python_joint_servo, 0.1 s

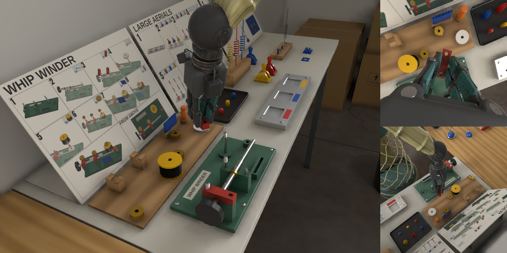R joints 128 -3 29 88 131 47 98, 829 26 125, 19 -16 -97, -67 -75 -1, 20. Torso joints 575. Camera 557 653 537, 36 -75 -55, -91 -40 -5
arm.servo_j([2.231, -0.058, 0.513, 1.538, 2.279, 0.815, 1.712])
arm.gripper.move(0.020)
torso.move(0.575)

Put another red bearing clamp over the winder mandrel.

arm.servo_j([2.270, -0.054, 0.566, 1.637, 2.229, 0.766, 1.616])
arm.gripper.move(0.000)
